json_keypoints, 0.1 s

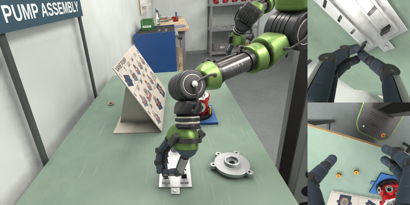R 161 -194 1000, 0 0 -100, -47 88 0, 82, tips 0 -51 145, 12 49 146, -12 49 146. L 423 456 898, 47 -2 -88, -61 71 -34, 0, tips 0 7 145, 12 -6 147, -12 -3 145. Base. Camera 328 933 1319, 20 -89 -41, -98 -18 -9
{"right": {"points": [160.3, -194.1, 1120.4, 184.8, -238.8, 1000.3, 136.2, -148.8, 1000.4], "thumb": [0.0, -50.5, 145.5], "index": [11.5, 48.9, 146.2], "middle": [-11.5, 48.8, 146.2]}, "left": {"points": [366.1, 457.9, 1004.0, 416.8, 463.0, 894.9, 429.1, 448.8, 901.8], "thumb": [0.0, 6.5, 145.0], "index": [11.5, -6.3, 146.9], "middle": [-11.5, -3.4, 145.5]}, "base": [0.0, 0.0, 0.000]}

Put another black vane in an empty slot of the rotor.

{"right": {"points": [160.3, -194.1, 1120.4, 185.0, -239.1, 1000.3, 136.1, -148.6, 1000.4], "thumb": [0.0, -50.3, 145.4], "index": [11.5, 49.2, 146.2], "middle": [-11.5, 49.2, 146.2]}, "left": {"points": [367.9, 449.8, 1008.6, 418.8, 453.2, 899.5, 430.5, 438.5, 906.3], "thumb": [0.0, 2.1, 143.2], "index": [11.5, -0.7, 144.8], "middle": [-11.5, -1.6, 144.8]}, "base": [0.1, 0.0, 0.000]}
